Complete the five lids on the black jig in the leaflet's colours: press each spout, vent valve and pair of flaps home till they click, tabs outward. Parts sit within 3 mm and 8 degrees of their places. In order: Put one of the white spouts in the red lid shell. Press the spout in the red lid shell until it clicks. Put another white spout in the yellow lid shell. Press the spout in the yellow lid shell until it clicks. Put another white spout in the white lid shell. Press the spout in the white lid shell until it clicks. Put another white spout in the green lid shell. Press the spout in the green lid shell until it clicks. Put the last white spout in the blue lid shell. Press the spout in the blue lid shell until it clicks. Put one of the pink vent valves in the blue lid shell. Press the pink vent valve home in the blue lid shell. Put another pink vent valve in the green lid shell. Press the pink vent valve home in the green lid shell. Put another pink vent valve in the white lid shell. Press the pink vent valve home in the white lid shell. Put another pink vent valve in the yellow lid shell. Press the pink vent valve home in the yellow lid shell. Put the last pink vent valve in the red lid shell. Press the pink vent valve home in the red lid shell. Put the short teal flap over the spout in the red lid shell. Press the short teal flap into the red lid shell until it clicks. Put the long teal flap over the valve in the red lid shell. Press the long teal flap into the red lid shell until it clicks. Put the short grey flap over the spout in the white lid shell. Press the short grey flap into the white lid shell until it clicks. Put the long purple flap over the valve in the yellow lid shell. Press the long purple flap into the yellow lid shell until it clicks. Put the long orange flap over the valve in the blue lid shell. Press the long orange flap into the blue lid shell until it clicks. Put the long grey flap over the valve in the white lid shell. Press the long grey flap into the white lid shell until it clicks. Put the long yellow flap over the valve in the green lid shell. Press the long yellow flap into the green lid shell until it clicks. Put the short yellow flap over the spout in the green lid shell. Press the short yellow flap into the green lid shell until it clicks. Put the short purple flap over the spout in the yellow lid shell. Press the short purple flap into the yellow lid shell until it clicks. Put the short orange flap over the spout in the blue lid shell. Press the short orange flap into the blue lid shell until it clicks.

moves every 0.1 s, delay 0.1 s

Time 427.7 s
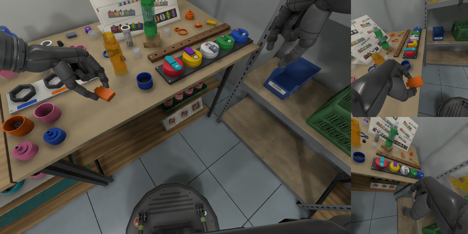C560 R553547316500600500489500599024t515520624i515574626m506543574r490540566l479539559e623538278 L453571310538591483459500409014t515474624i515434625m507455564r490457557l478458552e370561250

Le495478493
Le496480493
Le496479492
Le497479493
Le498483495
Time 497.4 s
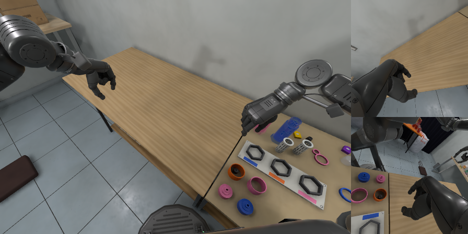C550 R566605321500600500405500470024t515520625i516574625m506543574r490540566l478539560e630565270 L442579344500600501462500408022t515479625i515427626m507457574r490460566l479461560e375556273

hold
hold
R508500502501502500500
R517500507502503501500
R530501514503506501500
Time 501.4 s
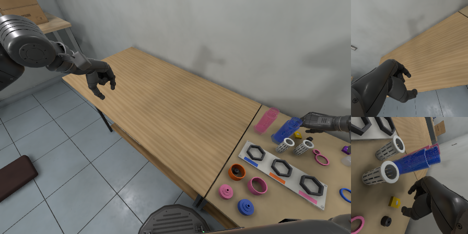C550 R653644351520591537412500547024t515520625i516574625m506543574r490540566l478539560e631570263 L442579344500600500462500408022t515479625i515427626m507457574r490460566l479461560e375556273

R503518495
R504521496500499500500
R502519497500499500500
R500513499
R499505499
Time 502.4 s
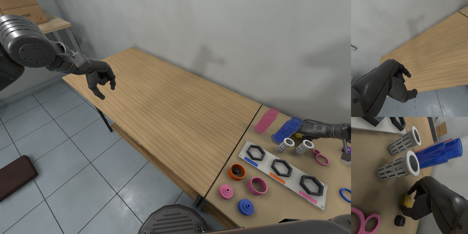C550 R655654350519591538411500545021t514522625i515572625m506543574r490540566l478539560e628577267 L442579344500600500462500408022t515479625i515427626m507457574r490460566l479461560e375556273

Rt500505500i500495500
Rt501505500i500495500
Rt501505500i500495500
Rt501503500i500497500
Rt501506499i501495499l501500499
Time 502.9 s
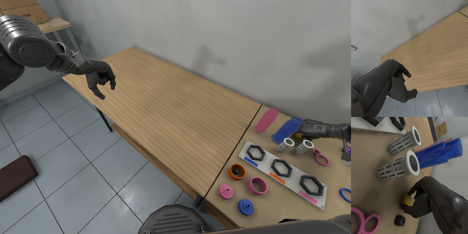C550 R655654350519591538411500545015t514526625i515568626m506543574r490540566l478539560e628577267 L442579344500600501462500408022t515479625i515427626m507457574r490460566l479461560e375556273

Rt502511497i502490497m500500497r500500497l501500497
Rt502515496i502486496
R499499500t501510497i501491497m500500497r500500497l501500497
Rt501505499i501495499m500500497r500500497l500500498
Rm500500497l500500498
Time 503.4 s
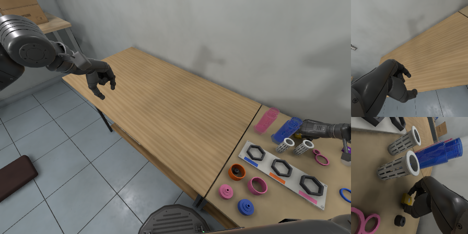C550 R655654350519591538411500545013t514527624i515567625m507543570r490540562l479539556e628577267 L442579344500600501462500408022t515479625i515427626m507457574r490460566l479461560e375556273

Rm500500497r500500497l500500498
Rt501506499i501493499m500500497r500501498l500501498
Ri500494499
R499495500m500501498r500501499l500501499
R499488500r500501499
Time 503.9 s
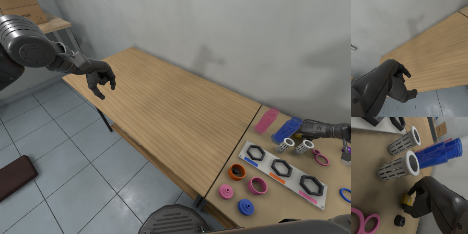C550 R655654350519591538411500545013t515527624i515567625m507544566r490541559l479540553e628577267 L442579344500600500462500408022t515479625i515427626m507457574r490460566l479461560e375556273

R500475499
R500462499t500506499
R500452499
R499447500
R499445499
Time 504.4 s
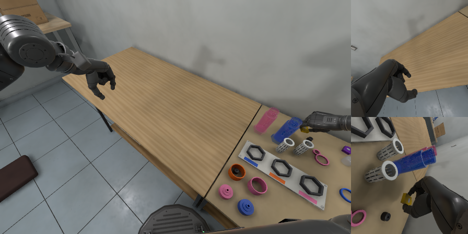C550 R655635350519591538411500545014t515527625i515567625m507544565r490541558l478541553e633565261 L442579344500600500462500408022t515479625i515427626m507457574r490460566l479461560e375556273

R499445499
R499445500
R499445500
R499445500
R499446499
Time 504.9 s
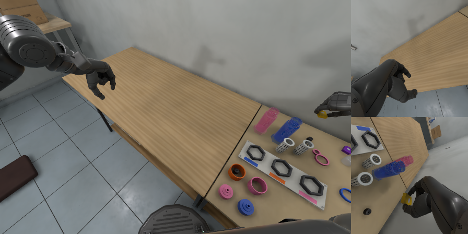C550 R655608350519591538411500545014t515527625i515567625m507544565r490541558l478541553e635555256 L442579344500600500462500408022t515479625i515427626m507457574r490460566l479461560e375556273

R499449499
R499456499
R499466500
R499476500
R499486500
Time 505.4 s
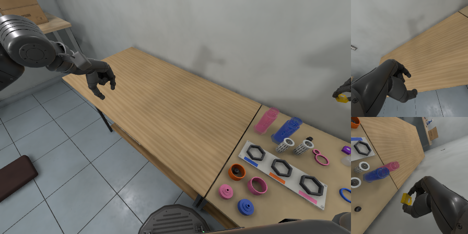C550 R655588350519591538411500545014t515527625i515567625m507544565r490541558l478541553e635553256 L442579344500600501462500408022t515479625i515427626m507457574r490460566l479461560e375556273

hold
R499498500t499506498
hold
hold
hold
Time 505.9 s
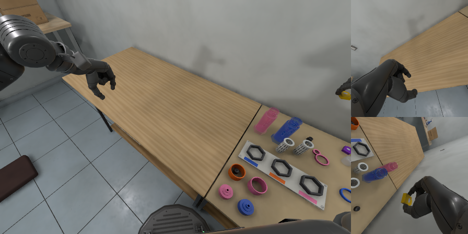C550 R655587350519591538411500545014t514527624i515567625m507544565r490541558l478541553e635553256 L442579344500600501462500408022t515479625i515427626m507457574r490460566l479461560e375556273

B498498494
B495494484
B491489471
B487485460
B483481449
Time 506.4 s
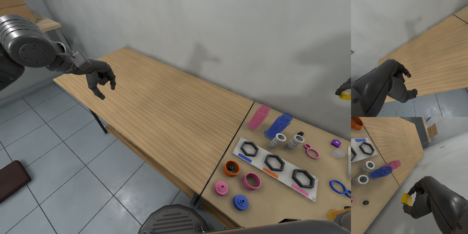C550 R655587349519591537411500545014t514527624i515567625m507544565r490541558l478541553e636553256 L442580344500600500462500408022t515479625i515427626m507457574r490460566l479461560e376556272

B480477440
B478475432
B475473425
B473471421
B472470417
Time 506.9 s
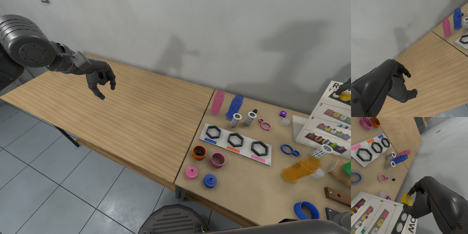C550 R655587349519591538411500545014t514527624i515567625m507544565r490541558l478541553e635553256 L442579344500600500462500408022t515479625i515427626m507457574r490460566l479461560e375556273

B472470416
B472471418
B473471420
B476473426
R498497499500500499500 B478475433
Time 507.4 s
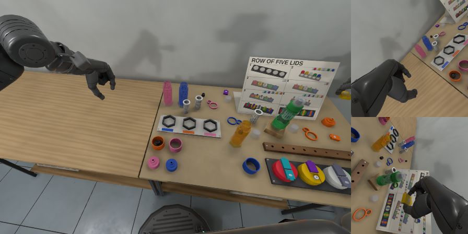C550 R654587350518591538411499545014t514527624i515567625m507544565r490541558l478541553e634553257 L442579344500600500462500408022t515479625i515427626m507457574r490460566l479461560e374556273

R497498500t501505499 B480478440
B483481449
B487485460
B491490472
B495494484
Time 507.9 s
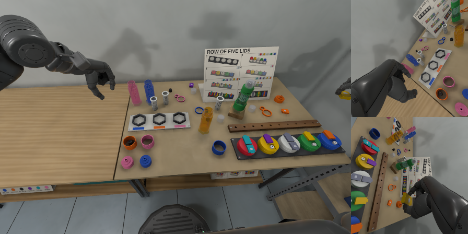C550 R654587350519591538411500545014t514527624i515567625m507544565r490541558l478541553e634553257 L441579344500600501462500408022t515479625i515427626m507457574r490460566l479461560e374556274

hold
hold
hold
hold
hold
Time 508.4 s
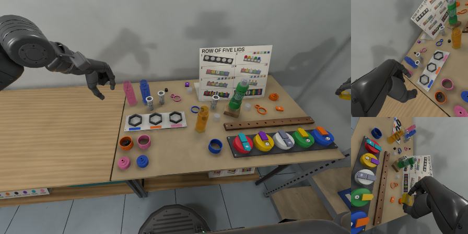C550 R655587350519591538411500545014t514527624i515567625m507544565r490541558l478541553e635553256 L442579344500600500462500408022t515479625i515427626m507457574r490460566l479461560e375556273

hold
hold
hold
hold
hold
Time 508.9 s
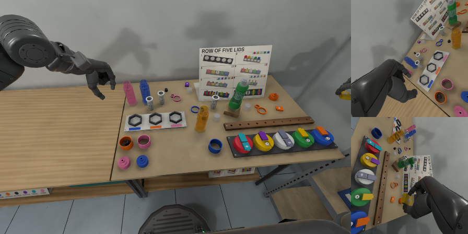C550 R655587350519591538411500545014t514527624i515567625m507544565r490541558l478541553e635553256 L442579344500600501462500408022t515479625i515427626m507457574r490460566l479461560e375556273

hold
Re500505501 Le501500500
hold
hold
hold
Re497521507 Le500500500
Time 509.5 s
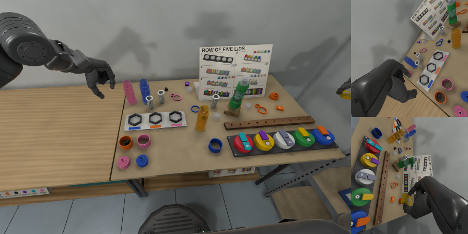C550 R655586349519591538411500545014t514527624i515567625m507544565r490541558l478541553e635553256 L442578344500600500462500408022t515479625i515427626m507457574r490460566l479461560e375555273

Re495532510
Re494536514
Ri501492498e492534514
R501500498t500507499i501491498m500500499r499501499l500501499e491529516
Rt500509498i502490497e491522517
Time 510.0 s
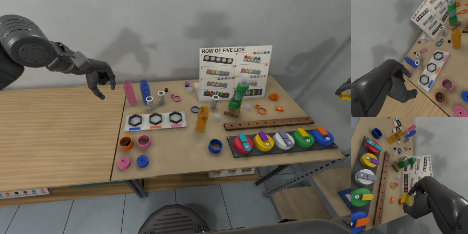C550 R655588350519591538411500545014t514527624i515567625m507544565r490541558l478541553e632569262 L442579344500600500462500408022t515479625i515427626m507457574r490460566l479461560e375556273

R499497500t500511498i502488497m500501498r500501498l500501499e492515512
Rt500508498i501493498l500500499e496506508
Rt500506499i500495499
Rt501506499m500499501r500500501l501499500
hold
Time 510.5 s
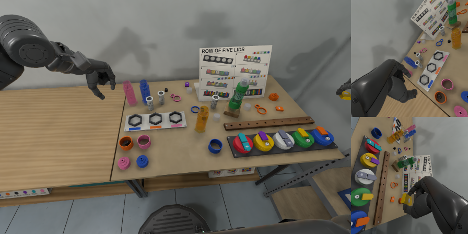C550 R655587350519591538411500545014t514527624i515567625m507545563r490543556l478542551e630572266 L442579344500600501462500408022t515479625i515427626m507457574r490460566l479461560e375555273

Rm500500502l501500501
R499500498500502500500
R499505496500506500500
R498514494500512500500
R498524491500519500500
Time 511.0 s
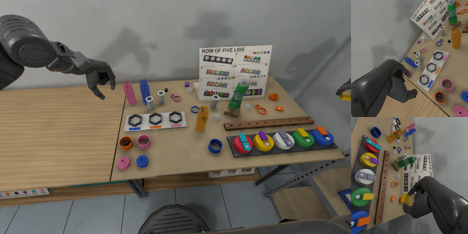C550 R655589349521591536413500550014t514527624i515567625m507545565r490542558l479541552e630576263 L442579344500600500462500408022t515479625i515427626m507457574r490460566l479461560e375555273

R499531489500525500500i501493498
R500534487500528500500t500508498i501491498
R500534487500529499500t501509498i502490498m500500499r500500499l500500499
R499535488500530499500t501511497i502489497m500500498
R499535488500530500500t501512497i502488496
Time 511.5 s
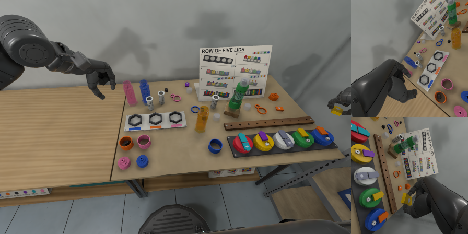C550 R656605343535591523444501583014t514527624i515566625m507545564r490542557l479541552e624596251 L442579344500600500462500408022t515479625i515427626m507457574r490460566l479461560e375555273

R499536488501530500500t501513497i502486496r499501499
R500535489501529500500i502487496
R500535489500529500500
R500534490500529499500t501512497i501489497r500500499
R499533490500529499500t501513497i501488497
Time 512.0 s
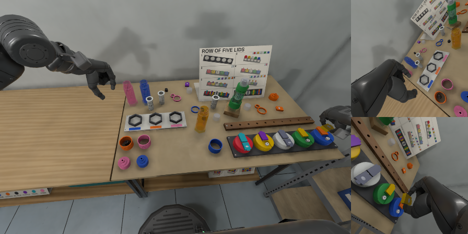C550 R657624336542591503493500600013t514527624i516566625m507545563r489543556l478541551e614610244 L442579344500600501462500408022t515479625i515427626m507457574r490460566l479461560e375555273

R499528492500529500500i501487496
R500522494500529500500i502487496
R500515496499530500500
R499508498499529499500e482511525
R498503500500529499500
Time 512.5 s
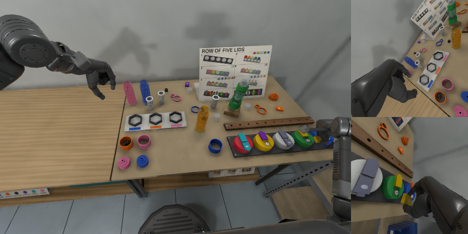C550 R657636332538591482543500590013t514527624i515566625m507545563r490543556l478541551e604618251 L442579344500600501462501408022t515479625i515427626m507457574r490460566l479461560e375555273

R498500501500529500500
R499498501500530500500
R499499501499530500500t501512497i501489497
R499499501499529500500t501514496i502487496
R499499500499529500500t501510498i501491498
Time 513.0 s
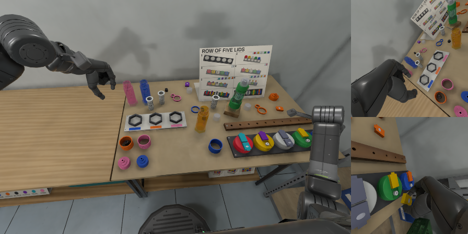C550 R656637332524591465582500557013t514527624i515566625m507545563r490543556l478541551e597618267 L442579344500600501462501408022t515479625i515427626m507457574r490460566l479461560e375555273

R499498500500529500500t501511497i502490497
R499498500500529500500t501509498i501491498
R499498500500528500500t501508498i501492498
R499499500500525500500t501505499i501495499
R499499499500521500500t500505499i501494499m500500501r500500501
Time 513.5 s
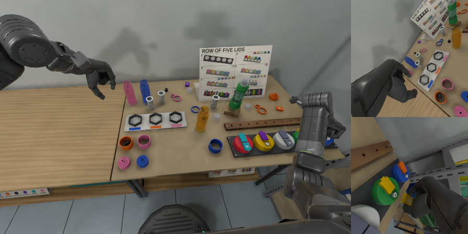C550 R655637332504591458599500511014t514527624i515566625m507545563r490543556l478541551e594611282 L442579344500600501462500408022t515479625i515427626m507457574r490460566l479461560e375555273

R500499499499515499500l500500501
R500498499499509499500m500500502
R499498499500504500500
hold
R500499499
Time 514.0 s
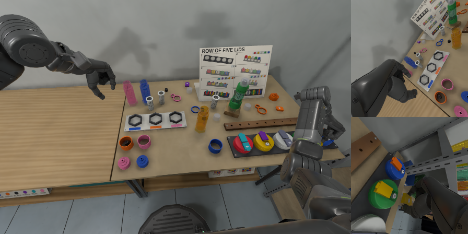C550 R654637332496590457600500491014t514527624i515567625m507545565r490543557l478541552e594608286 L442579344500600500462500408022t515479625i515427626m507457574r490460566l479461560e375555273

hold
hold
R500500504500499500500
R500501509500498500500
R500502512501497500500
R500502511
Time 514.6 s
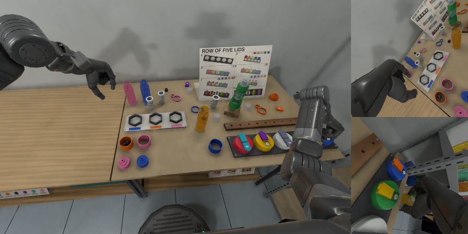C550 R655638334497590457600500493014t514527624i515567625m507545565r490543557l478541552e594607288 L442579344500600500462500408022t515479625i515427626m507457574r490460566l479461560e375555273

R500505507501498500500
R500508502
R499511499
R499510499
R499508499
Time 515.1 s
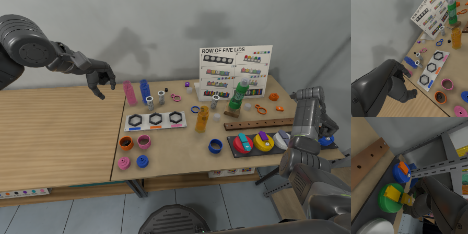C550 R655642337498591458600500495014t514527624i515567625m507545565r490543557l478541552e593607289 L442579344500600500462500408022t515479625i515427626m507457574r490460566l479461560e375555273

R500504499
R499501500
R499500501t501505499i501495499r500499501
Rt500502500i500498500 L500499499
Rt500499500i500501500r500501500
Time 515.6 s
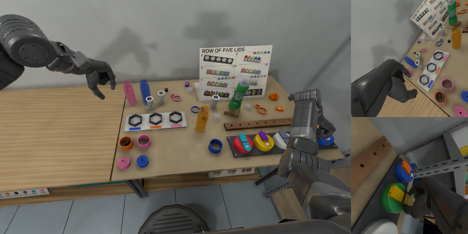C550 R655644337498591458600500495014t514527624i515567625m507545565r490542558l478541552e593606290 L442579344500600500462500408022t515479625i515427626m507457574r490460566l479461560e375555273

R500500500t500499500r500501499
Rt500498500i500502500
Rt500498500i500503500
Rt500495500i500506500
Rt501494500i500507500m500500502r500498504l500500502
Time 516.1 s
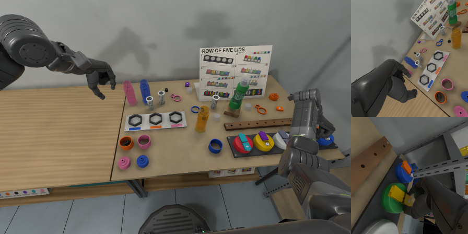C550 R655644337498591458600500495018t514524625i515568625m507545565r490543557l478541552e593606290 L442579344500600500462500408022t515479625i515427626m507457574r490460566l479461560e375555273

Ri500507501m500499507r500499504l501498505
Rt502497500m500499507r500498506l500499504
Rr500499505l500500503
Rm499500503r500499503l500500502
Ri500498500r500500502
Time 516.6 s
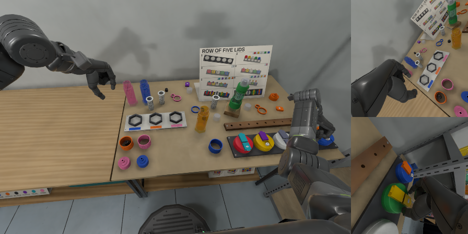C550 R655644338498591458600500495026t514519624i515576626m506544573r490540565l478540558e593606290 L442579344500600500462500408022t515479625i515427626m507457574r490460566l479461560e375555273

Rt502500500
Rt502501500m500500501r500500501l501500501
Ri500498499
R500496499
R500488499t502502500l500499501
R497484499t500502500i500497500
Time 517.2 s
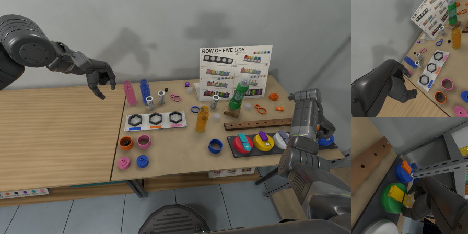C550 R655642337498591458600501495024t516519624i515573625m506543574r490540566l479540559e593606290 L442579344500600500462500408022t515479625i515427626m507457574r490460566l479461560e375555273

R489487499t500507499i501493499m500500498r500500498l500500499
R483494499t499500500i500500501m501500500r500500501l501500500
R483499499i499502500m500500501r500500501
R488502499m500500501r500500501l500500501
R494506499i500501500
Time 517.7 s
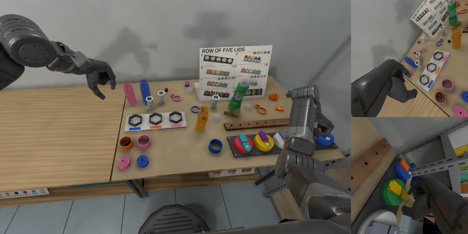C550 R649640337498591458600500495022t515521624i515573625m506543574r490540566l479539559e590609289 L442579344500600500462500408022t515479625i515427626m507457574r490460566l479461560e375555273

R498508499
R500509499
R499509499
hold
Ri501501500
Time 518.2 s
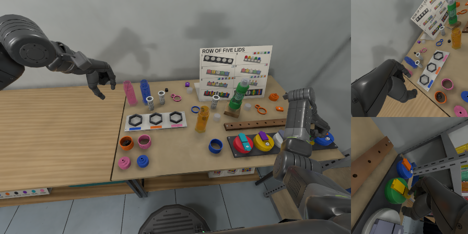C550 R649642338499591459600499495023t515520624i514573625m506543574r490540566l478539560e590609289 L442579344500600501462501408022t515479625i515427626m507457574r490460566l479461560e376555274

R500508499499500502500
hold
Ri502501501
Rt500499500i502502501
R500501498
R500493498
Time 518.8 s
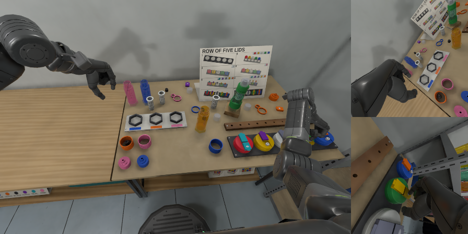C550 R649642338499591458600499495024t515520624i515574625m506543574r490540566l478539560e590609289 L442579344500600501462501408022t515479625i515427626m507457574r490460566l479461560e376555273

R497486491502494502500i502502501
R493480482504486501500i500500501
R488480472505478501500i499499500e503529453
R486481467506474501500e504528446
R486483465507473502500e503524444
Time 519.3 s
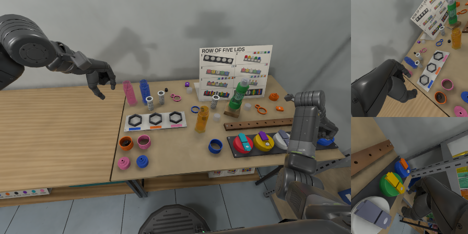C550 R645634329508593465598500522024t515519624i515574626m506543574r490540566l478539560e591619272 L442579344500600500462500408022t515479625i515427626m507457574r490460566l479461560e375555273

R486484465507472503500
R486484465506472503500
R487484466506472504500
R487484465505472504500
R487484466505473505500
